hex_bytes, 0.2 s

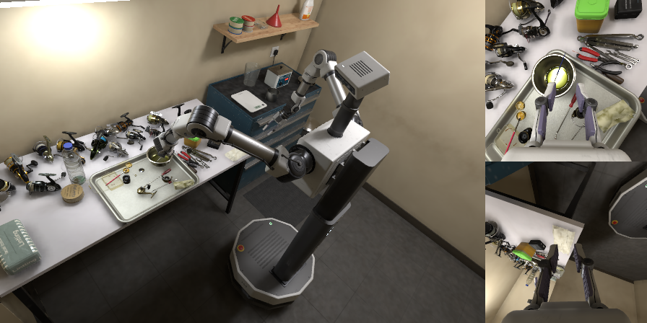R 383 1066 1373, -52 83 -21, 76 34 -55, 28. L -169 1040 1042, -2 79 62, 96 18 -20, 36. Camera 1940, 15 70 70, 98 -21 0

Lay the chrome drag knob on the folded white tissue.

7FB7FB800800800800B426C66137FE81C7636479F0
